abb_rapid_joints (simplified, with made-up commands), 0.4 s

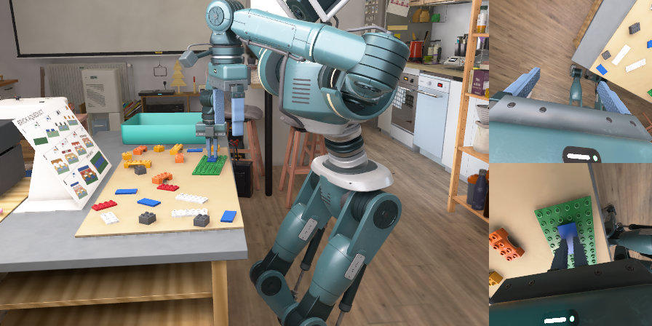R joints -20 126 -35 128 -89 25 -33, 244 -433 39, 0 1 -100, -91 42 0, 12. L joints 114 60 -91 110 -72 104 -128, 401 272 303, 1 -1 -100, 0 -100 1, 110. Torso joints 385. Base. Camera 671 1127 487, -32 -90 -29, -94 34 -2
T_ROB_R: MoveAbsJ [-19.8,126.4,-34.9,127.9,-89.0,25.1,-33.4], v10, fine, tool0;
T_ROB_R: g_MoveTo 11.8;
T_ROB_L: MoveAbsJ [114.1,60.3,-90.9,109.7,-71.6,104.1,-128.3], v10, fine, tool0;
T_ROB_L: g_MoveTo 110.0;
Set_torso [385.0];
Set_base [0.0,0.0,0.0];

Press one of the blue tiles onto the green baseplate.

T_ROB_R: MoveAbsJ [-23.6,123.3,-32.7,126.0,-93.6,25.2,-30.1], v40, fine, tool0;
T_ROB_L: MoveAbsJ [114.1,59.9,-91.0,109.4,-71.7,104.1,-128.2], v10, fine, tool0;
Set_base [-0.1,0.0,0.0];
